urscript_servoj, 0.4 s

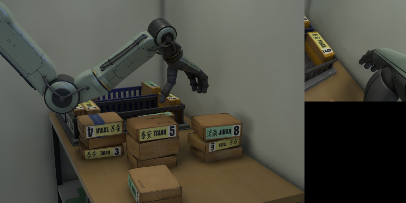R joints 18 30 96 24 -94 -24, 701 -95 159, 0 9 -100, 96 28 2, 115, tips 19 -30 137, 28 143 138, 5 143 139, -16 143 134. Torso joints 587. Base. Camera -23 -1221 521, 46 84 -27, 88 -48 -1
servoj([0.3198, 0.5271, 1.6676, 0.4228, -1.6472, -0.4231])
rq_move(0)
set_thumb([0.019, -0.030, 0.137])
set_index([0.028, 0.143, 0.138])
set_middle([0.005, 0.143, 0.139])
set_ring([-0.016, 0.143, 0.134])
set_torso([0.587])
set_base([0.000, 0.000, 0.0000])

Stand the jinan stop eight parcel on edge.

servoj([0.4696, 0.5830, 1.5548, 0.3703, -1.5568, -0.2537])
set_thumb([0.019, -0.031, 0.137])
set_base([0.000, 0.000, -0.0004])
